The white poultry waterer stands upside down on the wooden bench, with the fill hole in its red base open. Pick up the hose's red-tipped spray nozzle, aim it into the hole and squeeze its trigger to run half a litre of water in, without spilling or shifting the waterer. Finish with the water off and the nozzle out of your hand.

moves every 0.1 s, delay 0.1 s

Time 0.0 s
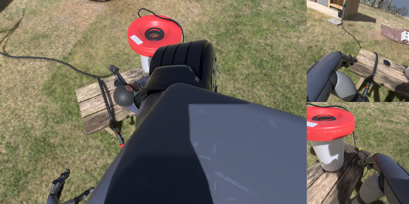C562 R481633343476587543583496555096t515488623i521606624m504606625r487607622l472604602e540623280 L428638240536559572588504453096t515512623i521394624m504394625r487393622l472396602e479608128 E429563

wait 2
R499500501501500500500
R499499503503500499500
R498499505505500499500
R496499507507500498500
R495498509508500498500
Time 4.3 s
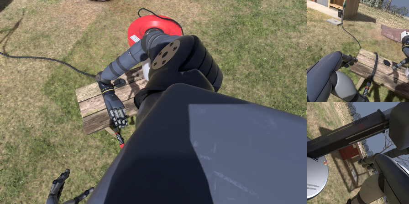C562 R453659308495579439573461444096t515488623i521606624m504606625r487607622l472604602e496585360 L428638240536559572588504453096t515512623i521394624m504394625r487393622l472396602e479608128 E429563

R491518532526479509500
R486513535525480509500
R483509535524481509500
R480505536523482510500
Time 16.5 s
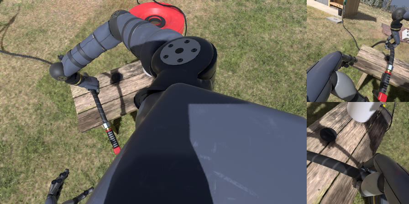C562 R410654349470595494584529546000t516544623i520553624m505541622r488546621l471556609e472568358 L429637240536559572588504453096t515512623i521394624m504394625r487393622l472396602e480608128 E429563

R502475499e501478501 L501480499e500479500
R502476499e500478500 L500480499e500479500
R501475499e500477501 L500479499e499479500
R501477499e500479500 L501481500e500480500
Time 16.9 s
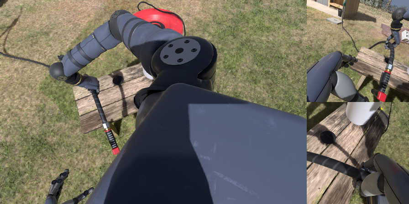C562 R410654349470595494584529546000t516544623i520553624m505541622r488546621l471555609e472568358 L429637239536559572588504453096t515512623i521394624m504394625r487393622l472396602e480608128 E429563

R502482500e500482499 L501486500e500480500
R502489499e501488500 L501493499
hold
hold
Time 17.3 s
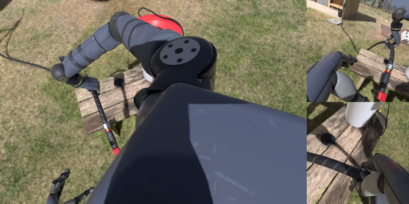C562 R410656349470595494584529546000t516544623i520553624m505541622r488546621l471555609e472569357 L428639240536559572588504453096t515512623i521394624m504394625r487393622l472396602e479608128 E429563

hold
hold
hold
hold
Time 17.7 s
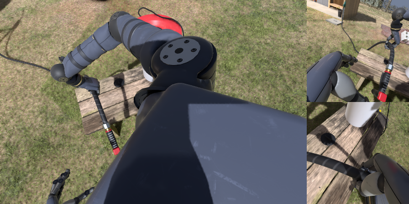C562 R410656349470595494584529546000t516544623i520553624m505541622r488546621l471555609e472569358 L429638239536559572588504453096t515512623i521394624m504394625r487393622l472396602e479608128 E429563

E501499
E517485
E544459
E574432
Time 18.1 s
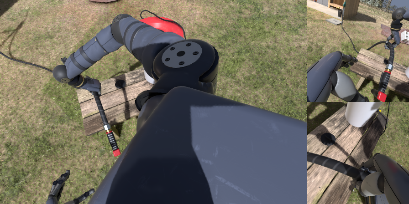C561 R414656351470595495585529543000t516544623i520553624m505541622r488546621l471555609e476569358 L429639241538559571587504450096t515512623i521394624m504394625r487393622l472396602e476608128 E431561

E590417
E585422
E558446
hold
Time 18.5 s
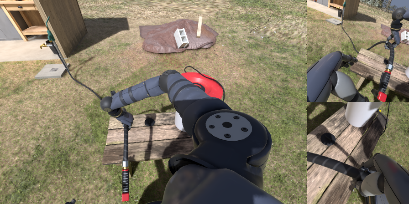C542 R460662367470595505595529511000t516544623i520553624m505541622r488546621l471555609e520575352 L436645259560559553564504423096t515512623i521394624m504394625r487393622l472396602e441614137 E451543

hold
hold
hold
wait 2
R501490497500499500500 L498496500t500497501i500503501m500503500r500503500l500502501
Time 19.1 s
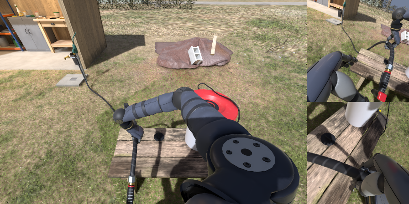C539 R469664369470595507596529505000t516544623i520553624m505541622r488546621l471555609e528577350 L438646263564559549559504419096t515512623i521394624m504394625r487393622l472396602e435616140 E455539

R500483495501496500500 L494491502499501500500t500489501i500511501m500512500r500512500l500509504
R498474493501491500500 L490484503499502500500t500488501i500511501m500512500r500512500
R497467491502487501500 L487479505499502500500t500488500i500511500m500512500r500512500
R497461489502484501500 L484475506498502501500t500495501i500502500m500501500r500505500l501504502
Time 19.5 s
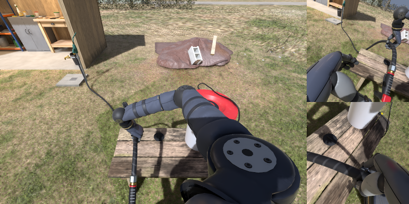C539 R468659367470595506595529512000t516544623i520553624m505541622r488546621l471555609e530574351 L435643264564560548558503418083t515502625i521405626m504404625r487403622l472403606e432616141 E455539

R496457487502482501500 L482472507498503501500t501478500i500511501m500506500r500504500l501504502
R496455487503482501500 L481471507498503500500t500495500i500502500m500502500
R495454487503481501500 L481471507498503500500t501480498i500510500m500507500l500502501
R496454487503481501500 L482471508498504500500t499510499i500497499m500501500l500501501
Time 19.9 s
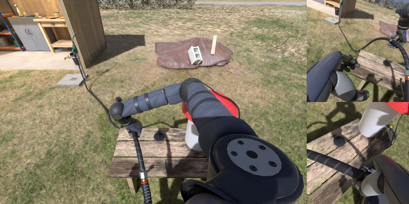C539 R466644363467594501588530536000t516544623i520554624m505541621r488546621l472554609e535567352 L428632267566562543554501416059t516486625i521414626m504410625r488410622l473408608e421615147 E455539

R496454487502481501500l501499500 L483471510499504500500m500499500
R496455487502480502500 L483472512500505500500m500498500
R495454486502480502500i499477489 L484473513500505500500
R496454486503480502500l500499500 L485473514501506499500
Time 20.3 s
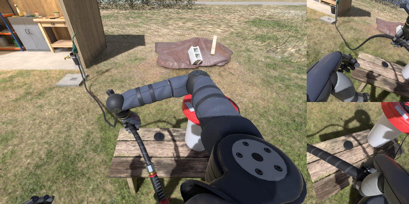C539 R464627358466594495575531559000t516544623i520554624m505540621r488546621l473552609e539559353 L420620271568563538549499413068t515494624i521411625m504411625r488410622l473410609e409614155 E455539

R496454486502480503500 L486473515501506499500
R496454486502479503500 L486473515501506499500
R495454486502479503500l500499500e509479498 L486473516501506500500
R495455486502479503500m500497498 L486474517502507500500
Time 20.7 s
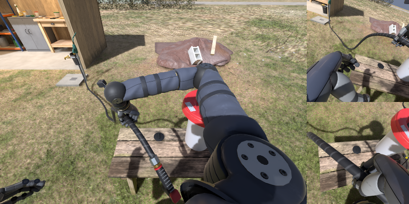C539 R462610353465593488555531577000t517544623i520554623m505539620r488546621l473551609e543553353 L414608278572561532541499409070t515496624i521411625m504411625r488410622l473410609e400611167 E455539

R495456486502478503500 L488475519503507500500
R496457486501478503500l500499500 L490475522503507500500
R496458486501478503500 L491475524504508500500
R496459485501478504500 L491476525504508500500
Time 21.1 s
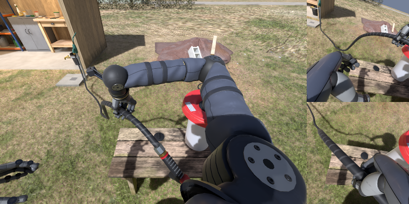C539 R460594348466592480531531590000t518544623i520555623m505538620r488546621l473550609e546546352 L409598287576560526531502405070t515496624i521411625m504411625r488410622l473410609e393609182 E455539

R496459485501478504500l500499500 L492477525504508500500
R496460485501478504500t504541473 L493477525504508500500
R496462485501478504500 L493477526504509501500
R496467485501478504500l501499500 L493477527505508501500
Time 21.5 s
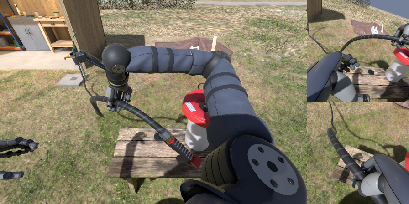C539 R458580343470591471505532595000t519543623i520556624m505538620r488546621l473549609e548542351 L405588298579559519519507402070t515496624i521411625m504411625r488410622l473410609e388604199 E455539

R496473486500478504500 L494478527505508501500
R496481486500478504500 L496480527505508501500
R496487486500479504500l500499500 L497481527506507501500
R497491486499479504500t501542473 L498482527506507502500
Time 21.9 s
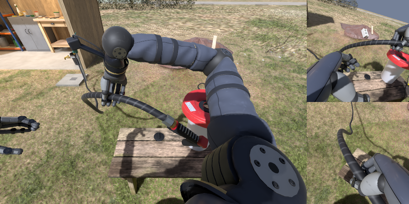C539 R456571338474590464480532593000t522543623i519559624m505537619r488546621l473548609e549541351 L402579310580559512505513401070t515496624i521411625m504411625r488410622l473410609e387596216 E455539

R497492486499479504500e506501499 L498481527506507502500
R497493485499478504500 L498481528506507502500
R497493485499479504500 L497482527505507502500
R497494486499480503500 L497483525505507502500
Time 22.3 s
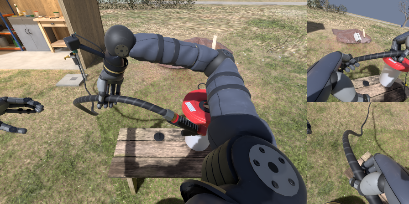C539 R454570333481588457458532585000t524542623i519561625m505537619r488546621l473548609e550542350 L401572323580559508494522403070t515496624i521411625m504411625r488410622l473410609e389586231 E455539

R498494488499481503500 L498484522505506501500
R498494489500484503500 L499488515504504501500
R499493491500487503500i501468487 L500492509502502501500
R500493492 L500495503501501501500
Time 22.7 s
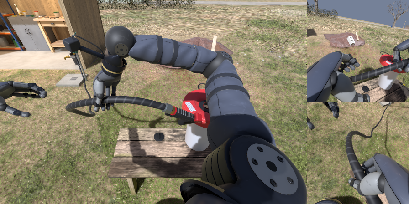C539 R453570330487587453443532576000t526542623i518562625m505537619r488546621l473548609e550543350 L400566333580560505485528405070t515496624i521411625m504411625r488410622l473410609e393572243 E455539

R501493493
hold
hold
hold
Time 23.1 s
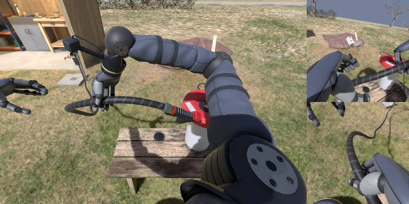C539 R453570330487587453441532574000t526542623i518563625m505537619r488546621l473548609e550543351 L399565334579561504483528406070t515496624i521411625m504411625r488410622l473410609e393570246 E455539

hold
hold
L502497496
L502497495
